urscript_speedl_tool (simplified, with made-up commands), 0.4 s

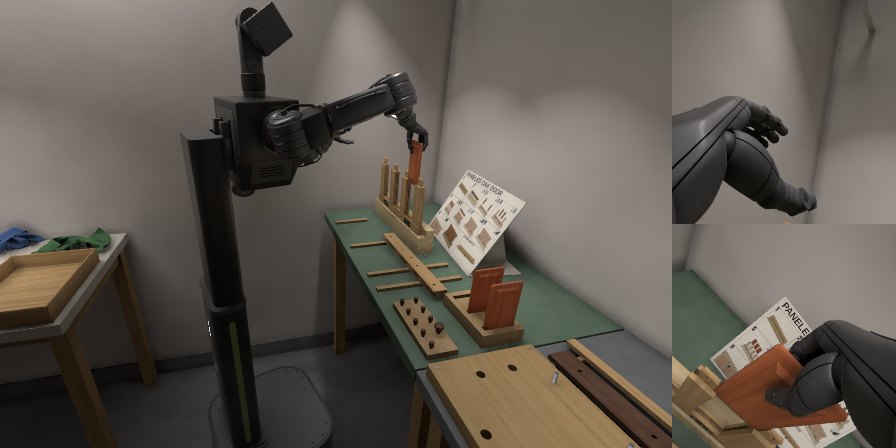R 296 267 1324, -1 100 0, 93 1 35, 8, tips 13 28 104, 17 49 105, 3 49 105, -11 47 102, -24 45 92. L 57 225 1444, 97 12 21, 7 69 -72, 62, tips 13 -2 104, 18 -77 105, 3 -77 106, -11 -78 102, -23 -78 91. Base. Camera 640, 0 39 92, 100 0 0

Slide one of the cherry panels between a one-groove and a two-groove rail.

right: speedl(in_tool([0.000, 0.001, 0.094, 0.00, 0.00, 0.00]), a=5)
right: rq_move(255)
right: set_thumb([0.000, 0.000, 0.000])
right: set_index([0.000, 0.000, 0.000])
right: set_middle([0.000, 0.000, 0.000])
right: set_ring([0.000, 0.000, 0.000])
right: set_little([0.000, 0.000, 0.000])
left: speedl(in_tool([0.000, 0.000, 0.000, 0.00, 0.00, 0.00]), a=5)
left: rq_move(59)
left: set_thumb([0.000, 0.000, 0.000])
left: set_index([0.000, 0.000, 0.000])
left: set_middle([0.000, 0.000, 0.000])
left: set_ring([0.000, 0.000, 0.000])
left: set_little([0.000, 0.000, 0.000])
set_base([0.000, 0.000, 0.000])
